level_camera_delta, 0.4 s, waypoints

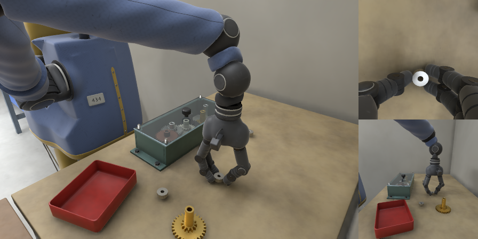R 111 440 500, -1 100 0, -86 0 51, 19, tips 0 -21 177, 15 21 178, -15 21 178. Base. Camera 1283, 0 48 88, 100 0 0

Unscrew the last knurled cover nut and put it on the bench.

R499496500500500500517t500490500i500508500m500509500 B500500500
